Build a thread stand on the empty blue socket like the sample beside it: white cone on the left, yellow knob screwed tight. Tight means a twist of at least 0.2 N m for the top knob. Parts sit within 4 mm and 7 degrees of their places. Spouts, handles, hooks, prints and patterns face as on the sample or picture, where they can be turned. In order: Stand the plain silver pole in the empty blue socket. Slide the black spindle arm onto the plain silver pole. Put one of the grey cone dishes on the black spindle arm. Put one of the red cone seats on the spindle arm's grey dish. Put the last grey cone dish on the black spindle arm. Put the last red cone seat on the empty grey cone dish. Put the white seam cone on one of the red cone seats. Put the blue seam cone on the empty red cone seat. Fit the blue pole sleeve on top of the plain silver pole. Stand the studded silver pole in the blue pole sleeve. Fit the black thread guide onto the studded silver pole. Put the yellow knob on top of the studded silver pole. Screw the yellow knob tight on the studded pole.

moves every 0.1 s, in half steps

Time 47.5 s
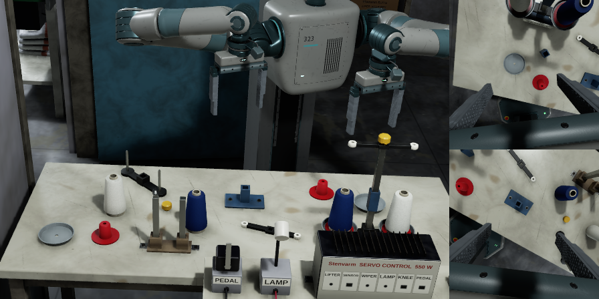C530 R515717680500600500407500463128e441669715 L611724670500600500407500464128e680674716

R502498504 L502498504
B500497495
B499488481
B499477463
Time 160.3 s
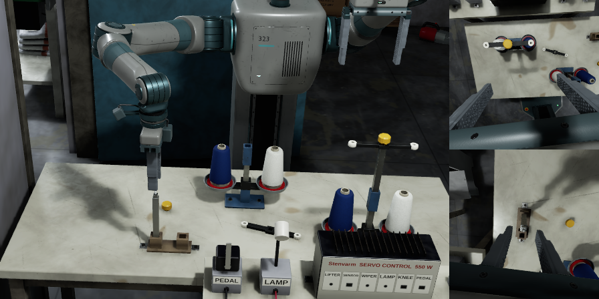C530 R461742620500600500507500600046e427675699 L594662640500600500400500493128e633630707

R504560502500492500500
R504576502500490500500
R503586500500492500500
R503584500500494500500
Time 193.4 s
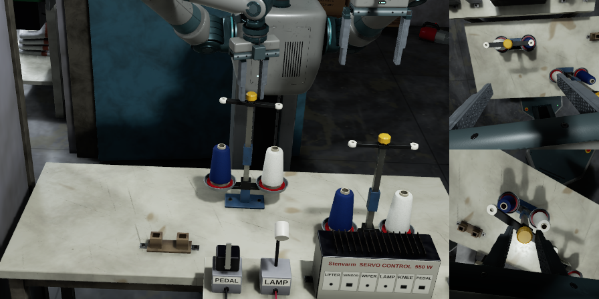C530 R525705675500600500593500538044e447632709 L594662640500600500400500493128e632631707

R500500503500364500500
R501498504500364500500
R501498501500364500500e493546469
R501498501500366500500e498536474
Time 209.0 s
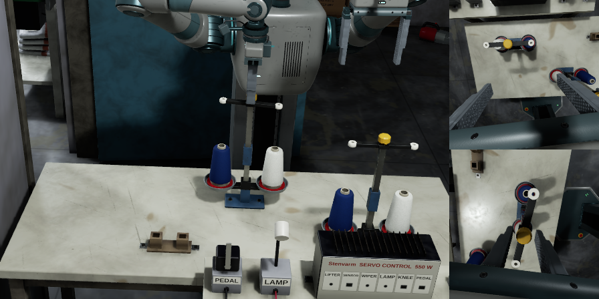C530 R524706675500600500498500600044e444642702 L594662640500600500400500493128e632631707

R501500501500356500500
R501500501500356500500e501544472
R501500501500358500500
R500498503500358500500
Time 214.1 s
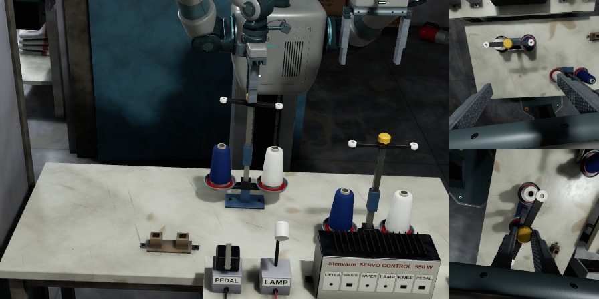C530 R525706676500600500507500400028e465608729 L594662641500600500400500493128e632631707

hold
hold
hold
hold
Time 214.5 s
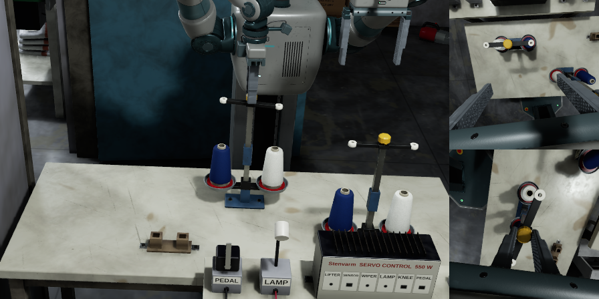C530 R525706675500600500505500400028e465608729 L594662640500600500400500493128e632631707

hold
R500498506
hold
hold
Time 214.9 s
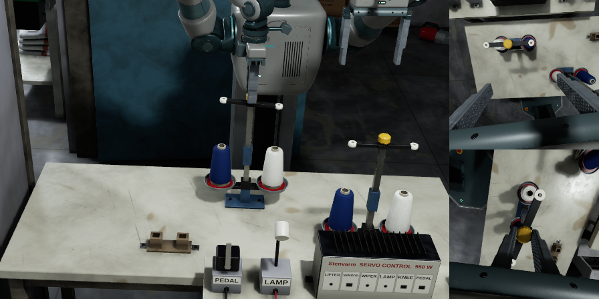C530 R525706675500600500505500400028e465608729 L594662640500600500400500493128e632631707

hold
hold
R500498503500502500516
hold
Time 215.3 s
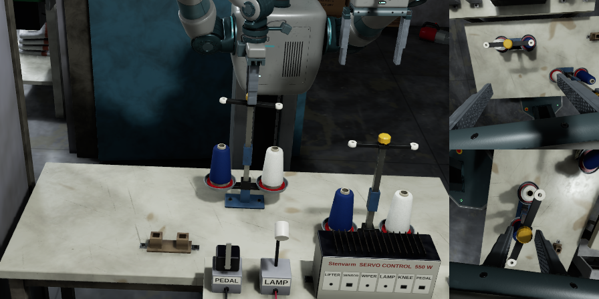C530 R525706676500600500505500400044e465607729 L594662640500600500400500493128e632631707

hold
hold
R501500501500482500500e483520478
R503500503500440500500e447552448
R500498503500396500500
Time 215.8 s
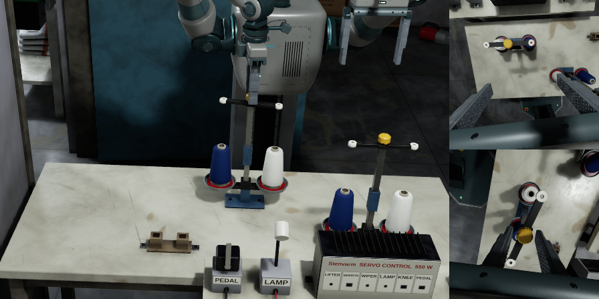C530 R525706676500600500509500400044e462610727 L594662641500600500400500493128e632631707

R497498500500370500500
R497498500500360500500
R500498503500358500500
R501498504500358500500
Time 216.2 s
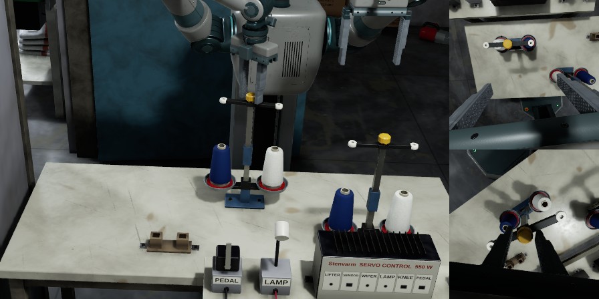C530 R525706676500600500580500440044e452621717 L594662640500600500400500493128e632631707

R500498503500358500500e473556455
R500498503500358500500
R501498501500358500500
R501498501500358500500e484554461
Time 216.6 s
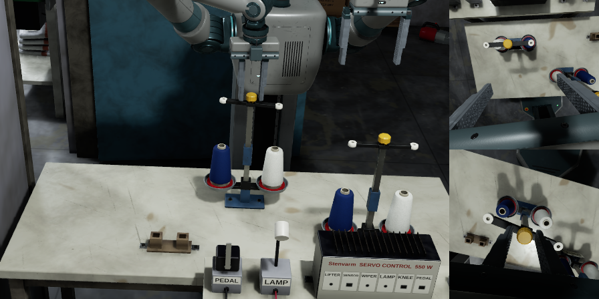C530 R525706676500600500600500508044e447630710 L594662640500600500400500493128e632630707

R501500501500358500500
R501500501500358500500e489550467
R500500503501358499500
R500498503500356500500e493548469
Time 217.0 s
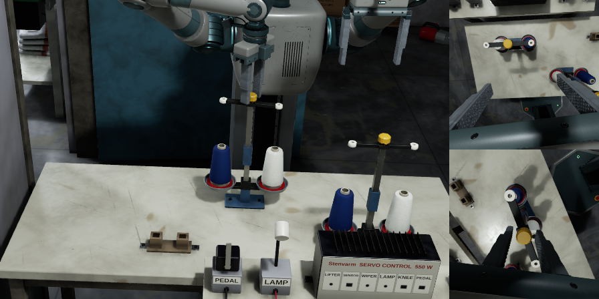C530 R525706676500600500562500579044e445639705 L594662640500600500400500493128e632631707

R500498503500356500500
R501498501500356500500e499544472
R501498504501358501500
R501498501500358500500
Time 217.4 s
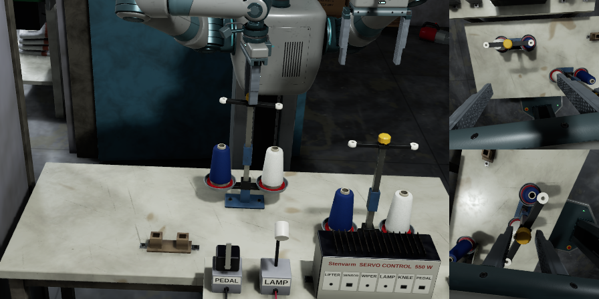C530 R524706676500600500473500596044e444646700 L594662640500600500400500493128e632631707

R503498503500358500500e501546472
R501500501500358500500
R500498503500358500500e504542475
R500500503500358500500
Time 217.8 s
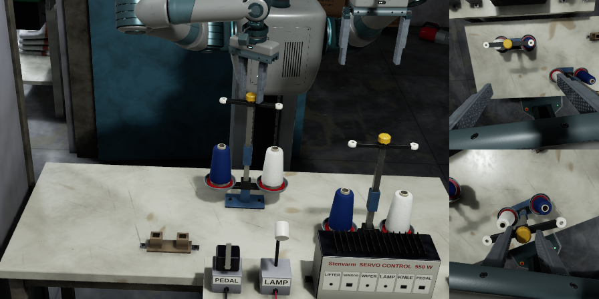C530 R525706676500600500416500554044e444654696 L594662640500600500400500493128e632631707

R500498503500356500500e508540476
R501500501500356500500
R503498503500356500500
R501498501500374500500e509536481
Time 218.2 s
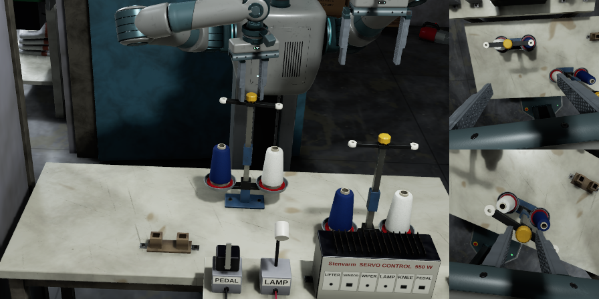C530 R525706676500600500403500474044e444661692 L594662640500600500400500493128e632631707

R500498503499418501500
R500498503499460501500
hold
hold
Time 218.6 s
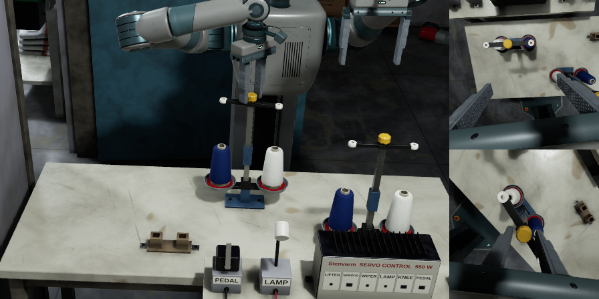C530 R524706676500600500425500433044e445663691 L594662640500600500400500493128e632631707

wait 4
R501498501
hold
hold
R501498501500500500460
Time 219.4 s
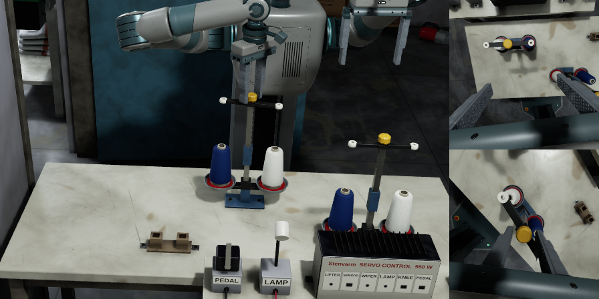C530 R525706675500600500425500433042e445663691 L594662640500600500400500493128e632631707

R501498501500500500460
R501498501500500500472
hold
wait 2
R501498504500516500500e498484507
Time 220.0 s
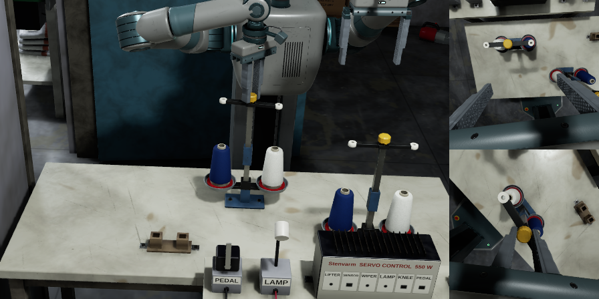C530 R525706675500600500425500433028e445663691 L594662640500600500400500493128e632631707

R501498504500558500500e493460519
R500498503500600500500
R500498503500626500500e495454524
R500498503500628500500
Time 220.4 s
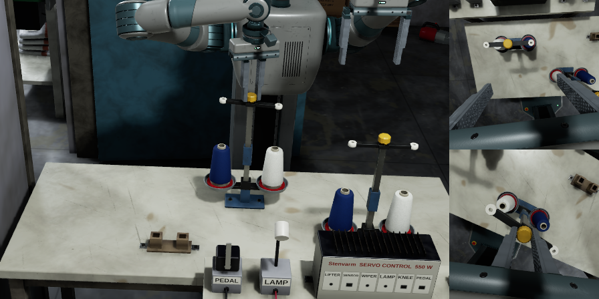C530 R525706676500600500404500473028e444656694 L594661641500600500400500493128e632630707

R501498501500612500500
R501498501500596500500e502472514
R501498501500584500500
R500498503500580500500
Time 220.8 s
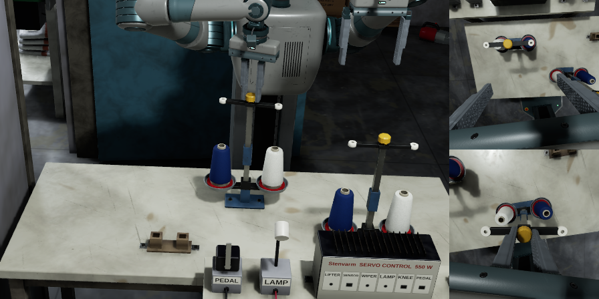C530 R525706675500600500405500532028e444651697 L594662640500600500400500493128e632631707

R500498503500578500500
R500498503500578500500e502478511
R500498503499580501500
R500498503499580501500
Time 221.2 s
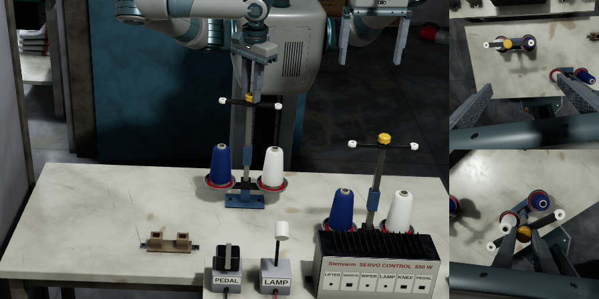C530 R525706676500600500434500575028e444647699 L594662640500600500400500493128e632630707

R500498503499578501500
R501498501500578500500e506476513
R501498501500578500500e507482507
R501498501500580500500
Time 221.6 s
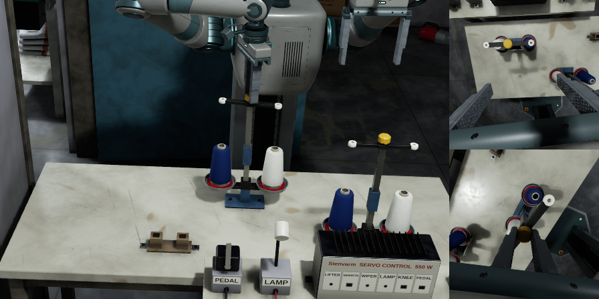C530 R525706675500600500474500597028e444643702 L594662640500600500400500493128e632631707

R500498503499578501500
R500498503500578503500
R500498503501578501500
R500498503500580500500
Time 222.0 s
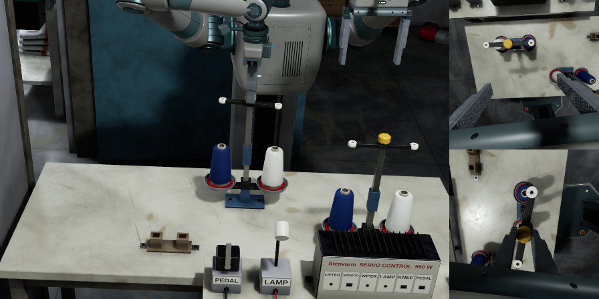C530 R525706675500600501519499598028e445640703 L594662640500600500400500493128e632630707

R500498503500580500500
R500498503499578501500e511474515
R500498503500578503500
R500498503500578503500
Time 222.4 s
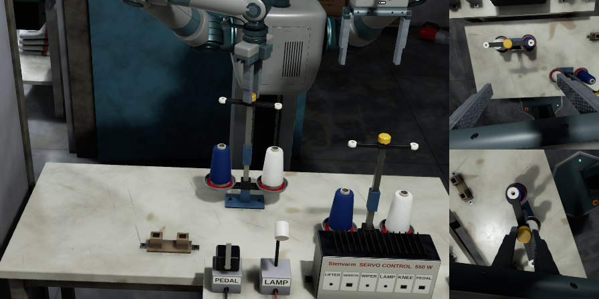C530 R525706676500600500561500580028e445636706 L594662640500600500400500493128e632630707

R500498503501580501500e513472515
R500498503501580501500
R500498503501578501500
R500498503501578501500
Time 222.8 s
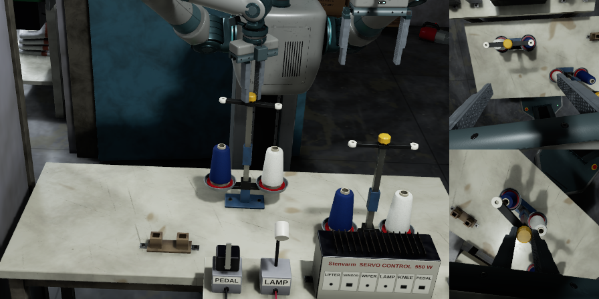C530 R525706675501600500590499544028e447632709 L594662640500600500400500493128e632630707

R500498503501578501500e518472516
R500498503501580501500
R500498503501580501500
R500498503501580501500
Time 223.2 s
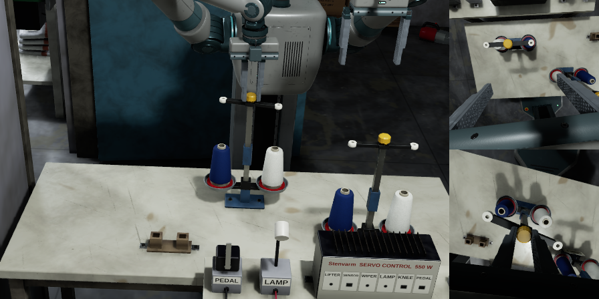C530 R525706675501600500600499500028e449627713 L594662640500600500400500493128e632631707

R500498503501578501500
R501498504501572501500
R501498504501558501500e521476514
R501498504501542501500
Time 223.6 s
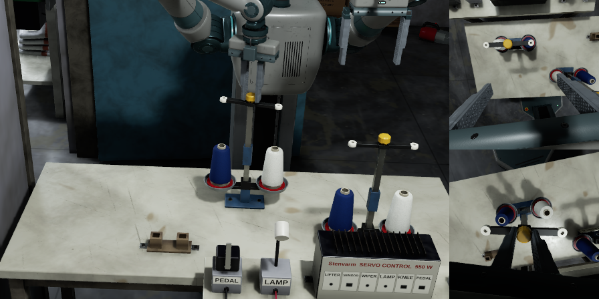C530 R525706675501600500593499462028e451622716 L594662640500600500400500493128e632630707

R500498503501532501500
R500498503501528501500e507500496
R500498503500496500500e500504494
hold
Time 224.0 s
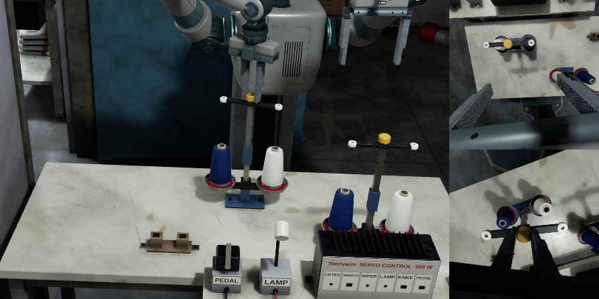C530 R525706675501600500589499455028e452621717 L594662640500600500400500493128e632631707

hold
hold
hold
R501498501500508500500
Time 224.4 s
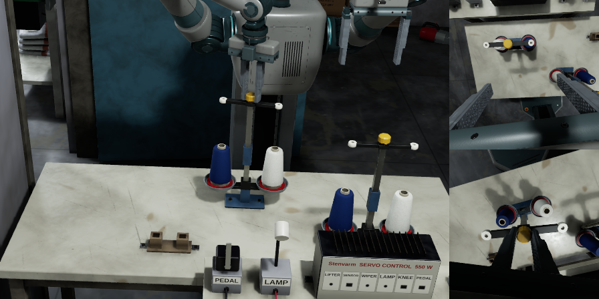C530 R525706675501600500591499458028e452621717 L594662640500600500400500493128e632630707

R501498501500516500500
R501498501500522500500
R500498503500520500500e502504493
R500498503500516500500
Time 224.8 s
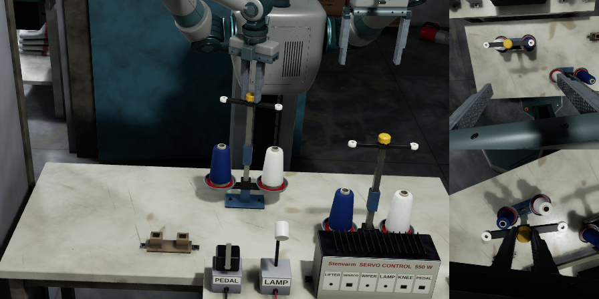C530 R525706675500600499586499449028e452620718 L594662640500600500400500493128e632630707

hold
hold
hold
R503498503500492500500
